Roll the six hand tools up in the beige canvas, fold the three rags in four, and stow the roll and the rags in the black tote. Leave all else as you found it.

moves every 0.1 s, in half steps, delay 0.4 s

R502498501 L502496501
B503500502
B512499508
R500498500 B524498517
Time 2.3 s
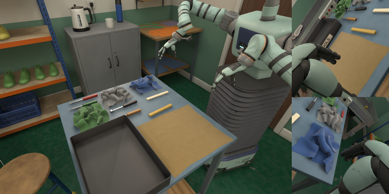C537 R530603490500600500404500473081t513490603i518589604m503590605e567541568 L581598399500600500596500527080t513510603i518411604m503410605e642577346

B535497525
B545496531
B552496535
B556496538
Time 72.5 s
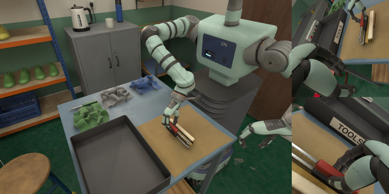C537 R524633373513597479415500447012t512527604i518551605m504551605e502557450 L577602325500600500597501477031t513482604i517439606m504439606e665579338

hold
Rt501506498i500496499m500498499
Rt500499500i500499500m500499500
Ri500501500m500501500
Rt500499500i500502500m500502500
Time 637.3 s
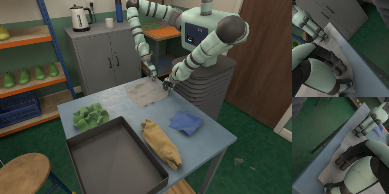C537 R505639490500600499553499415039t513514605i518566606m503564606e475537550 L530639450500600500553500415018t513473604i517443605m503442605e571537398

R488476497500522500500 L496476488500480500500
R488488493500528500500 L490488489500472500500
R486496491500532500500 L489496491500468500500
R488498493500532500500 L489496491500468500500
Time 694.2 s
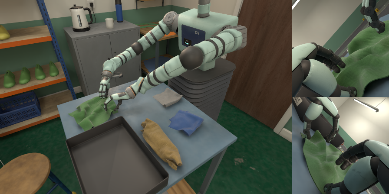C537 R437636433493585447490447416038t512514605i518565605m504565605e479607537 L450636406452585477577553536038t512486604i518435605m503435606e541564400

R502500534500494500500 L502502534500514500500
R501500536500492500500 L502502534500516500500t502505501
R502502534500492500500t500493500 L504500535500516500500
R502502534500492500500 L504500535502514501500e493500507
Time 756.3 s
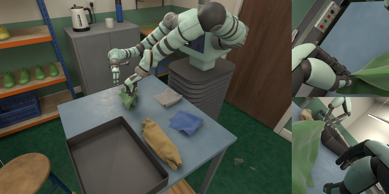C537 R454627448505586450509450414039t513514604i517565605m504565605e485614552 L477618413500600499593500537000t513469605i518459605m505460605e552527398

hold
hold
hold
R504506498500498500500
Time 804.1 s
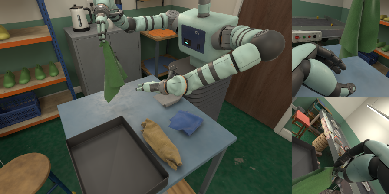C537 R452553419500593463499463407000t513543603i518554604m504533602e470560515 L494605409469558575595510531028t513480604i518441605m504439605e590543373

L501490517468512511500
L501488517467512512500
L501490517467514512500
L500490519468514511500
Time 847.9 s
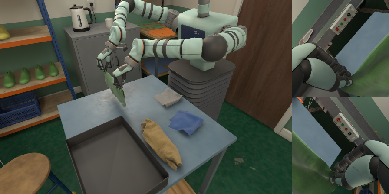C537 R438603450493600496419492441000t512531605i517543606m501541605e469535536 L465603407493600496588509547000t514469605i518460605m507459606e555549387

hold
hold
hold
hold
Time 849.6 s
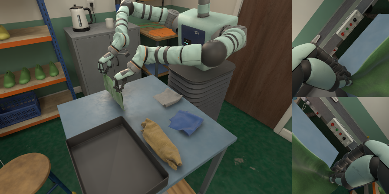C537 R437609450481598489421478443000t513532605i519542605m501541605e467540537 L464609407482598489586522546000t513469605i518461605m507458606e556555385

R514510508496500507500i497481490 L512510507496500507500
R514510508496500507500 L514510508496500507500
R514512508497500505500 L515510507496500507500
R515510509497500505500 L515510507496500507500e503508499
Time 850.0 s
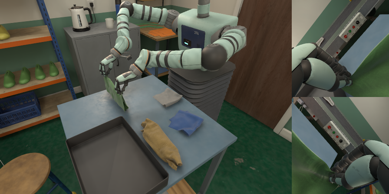C537 R438612451477596486422473443000t512531605i518542605m502541606e467542537 L465612408477596486585527545000t513469605i518461605m507458606e556557385

R515510509496500507500 L515510509496500507500
R515510509496500507500 L517510511496500507500
R515512509496500507500 L515512509497500505500
R515510509497500505500 L514510508497500505500
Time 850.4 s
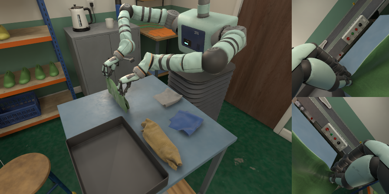C537 R441615452473595483424468444000t513531605i518542605m502541606e466545539 L467615409472595483584532544000t513469605i518461604m507458606e558560384

R514510508497500505500 L514510508496500507500
R514510508496500507500 L515510509496500507500
R515510509496500507500 L515510509496500507500
R515510509497500505500 L515510509496500507500
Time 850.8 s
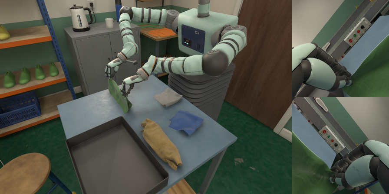C537 R444618454468593480425462445000t513531605i518542605m502541606e465549540 L470618411468593480582537543000t513469605i518461604m507458606e558562384

R510504506498500503500
hold
hold
hold
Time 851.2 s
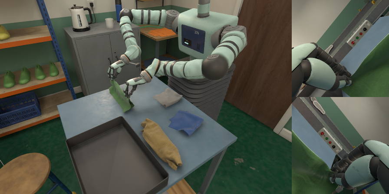C537 R446620456464591478427458446000t513531605i518542605m502541606e465553541 L473621413464590477580543542000t513469605i518461604m507458606e559566383

R508502503498500503500 L509502505498500503500
R515508507497500505500 L514508508497500505500
R515510509496500507500e499514497 L515510509496500507500
R515510509496500507500 L515512509496500507500
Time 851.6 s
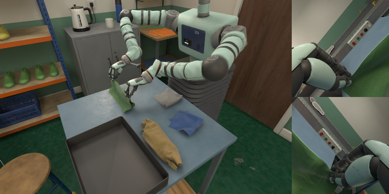C537 R447621456463590477427457447000t513531605i518542605m502541606e464554542 L474621413463590477580544542000t513469605i518461604m507458606e560568383

R515510509496500507500 L515510509496500507500
R515512509496500507500 L516510508496500507500
R514510508497500505500 L516510508496500507500e499512502
R515510509497500505500 L515510509497500505500
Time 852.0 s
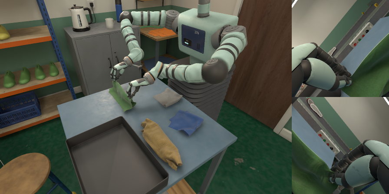C537 R449623457459588475429452448000t513531605i518542605m502541606e464556542 L476623414459588475578548540000t513469605i518461604m507458606e560570383

R515510509496500507500 L515508509497500505500
R515508509496500507500 L515510509496500507500
R516510508497500505500 L515510509496500507500
R516510508497500505500 L515510509497500505500
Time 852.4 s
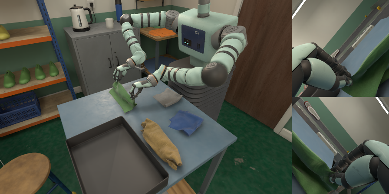C537 R452626459456585473431448449000t513531605i518542605m502541606e464561542 L479626416455585472576553539000t513469605i518461604m507458606e561574383

R515508509497500505500e502516497 L514510508497500505500
R514508508497500505500e502516497 L514510508497500505500
R514508508497500505500e502518497 L514508508497500505500
R514508508497500505500 L514508508497500505500
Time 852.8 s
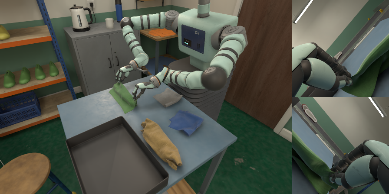C537 R455629461452583470434444450000t513531605i518542605m502541606e464566543 L482629418452582470573557537000t513469605i518461604m507459606e562578384

R514508508498500503500 L514508508
R514508508498500503500 L514506508498500503500
R514508508497500505500 L515508509497500505500
R515508507e506526506 L515508509
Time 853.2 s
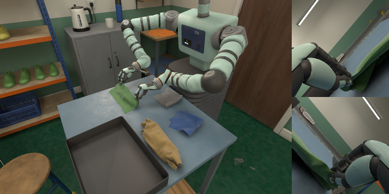C537 R458631463449580468436440452000t513531605i518542605m502541606e465570543 L484632420449580468571560536000t513469605i518461604m507459606e563583384

R516508508498500503500e505530510 L514508508498500503500
R514508508497500505500e506528509 L514508508497500505500
R514508508e506524506 L514508508
R514506508498500503500e505518503 L514506508498500503500
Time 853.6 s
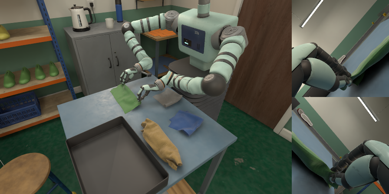C537 R461634464447578467438437453000t513531605i518542605m502541606e465576544 L487634422446578467570563535000t513469605i518461604m507459606e564587385

R514508508498500503500 L512506507498500503500
R512506507498500503500 L510506506498500503500
L509504505
hold
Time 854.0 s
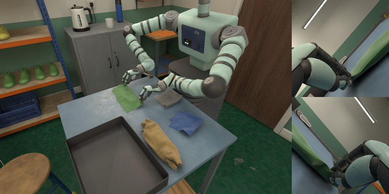C537 R463636466445576466439435454000t513531605i518542605m502541606e466580546 L490636423445576466568565534000t513469605i518461604m507459606e565590386

hold
hold
R498488499501500498500 L499488497501500498500e492486497
R495478497503500495500 L494476494503500495500
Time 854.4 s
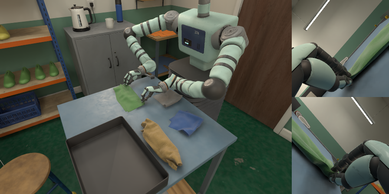C537 R465637467443575465441433455000t513531605i518542605m502541606e467583546 L491638424443574465567567533000t513470605i518461604m507459606e566593387

R490466494506500490500 L490464494506500490500
R486454492508500486500e488442500 L486454492508500486500
R485448491509500485500e489432498 L485450491509500485500
R481446488511500483500 L484448488511500483500
R478448486512500481500 L480448487511500483500
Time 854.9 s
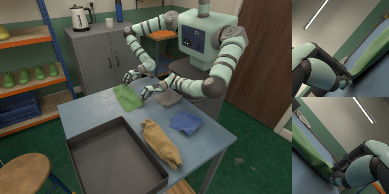C537 R464635467445576466439435454000t513531605i518542605m502541606e467581547 L491635423445576466568565534000t513469605i518461604m507459606e565590386

R476450485512500481500 L474450484511500483500e489440491
R471452482511500483500 L469452481512500481500e489438495
R468456480512500484500 L469456478512500481500e492444497
R466456479511500483500 L469456478511500483500e493450500
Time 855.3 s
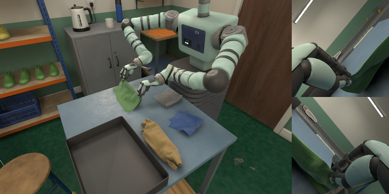C537 R460626464454584471432446450000t513531605i518542605m502541606e464567547 L487626421454584472575554538000t513469605i518461604m507458606e564579383

R466458479511500483500 L469458478511500483500e491456504
R466456479512500481500 L466456479511500483500
R466458479512500481500 L466458479511500483500
R469460481509500485500 L468462480509500485500
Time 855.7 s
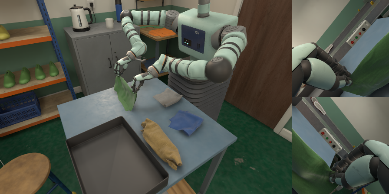C537 R453615460468593480425462445000t513531605i518542605m502541606e465552547 L480615417468593480582537543000t513469605i518461605m507458606e562564381

R474464481508500486500 L473464483508500486500
R480472487506500490500 L480472487507500488500
R488480493504500493500 L486480492504500493500
R495488497 L495488497
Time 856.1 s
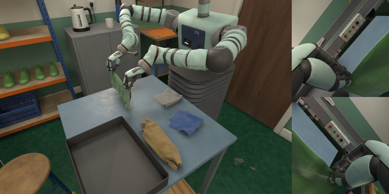C537 R446608456480597488421476443000t513531605i518542605m501541606e466545545 L473608412479597487586524545000t513469605i518460605m507458606e560557382

L501494498500500500500
hold
hold
hold
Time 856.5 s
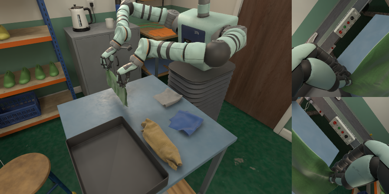C537 R442602453488599493420486442000t513532605i518542605m501541606e467541542 L468602410488599492588514546000t513469605i518460605m507458606e558553384

hold
R481486488e503494480 L481484488
R469478481e503494476 L471476482
R518490509 L519492512
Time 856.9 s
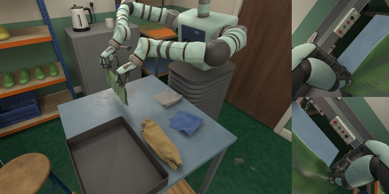C537 R441602453488599493420486442000t513532605i518542605m501541606e467541542 L468602409488599493588514546000t513469605i518460605m507458606e558553384

R562506536 L561508538
R514494508 L512494507
R451482469 L451482469
R488498493 L490498494e492498505
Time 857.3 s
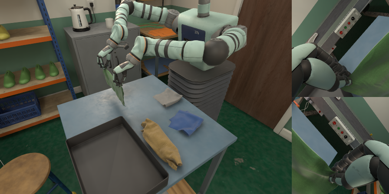C537 R438600450488599493420486442000t513532605i518542605m501541606e467539540 L465600407488599493588514546000t513468605i518460605m507458606e556552385

R551516532 L552514530e520492487
R524504515 L523504512
R464490478 L464492478
R463500477 L463502477
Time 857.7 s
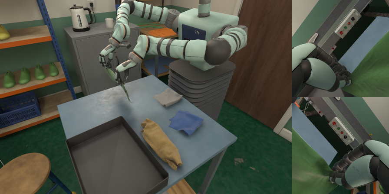C537 R439599451488599493420486442000t513532605i518542605m501541606e467540540 L466599408488599492588514546000t513468605i518460605m507458606e557553385

R490510494 L490510494
R507504504 L507504504500500500500
R509496505 L510496504
hold
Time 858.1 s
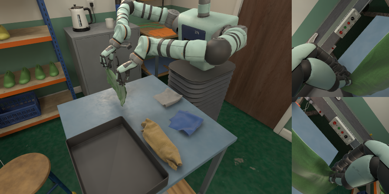C537 R439600451488599493420486442000t513532605i518542605m501541606e467541540 L466600408488599492588514546000t513468605i518460605m507458606e556553385

hold
hold
hold
hold
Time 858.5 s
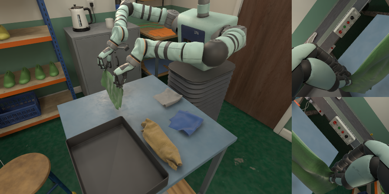C537 R439602451488599493420486442000t513532605i518542605m501541606e467541540 L466602408488599493588514546000t513468605i518460605m507458606e557553385

hold
hold
hold
hold
